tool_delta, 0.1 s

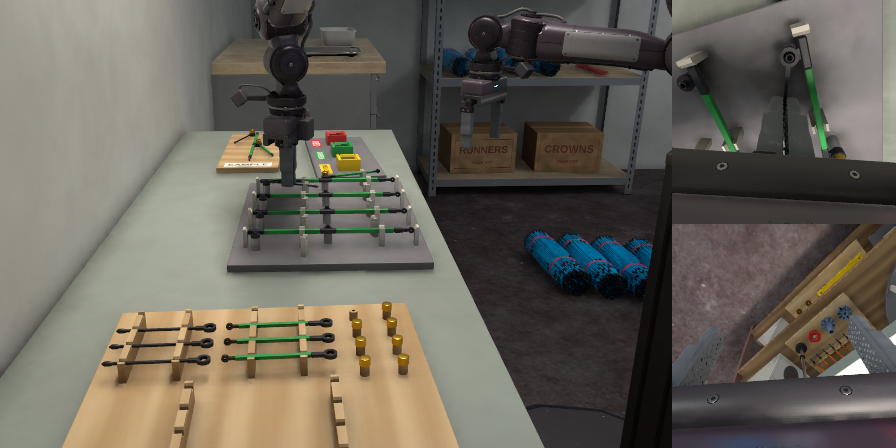R 296 331 1404, 0 100 0, -63 0 -78, 110. L -87 363 1217, 0 100 0, 31 0 95, 2. Base. Camera 412, 0 35 94, 100 0 0

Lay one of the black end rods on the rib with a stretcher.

R500500500500500500500 L500500501500501500512 B500500500
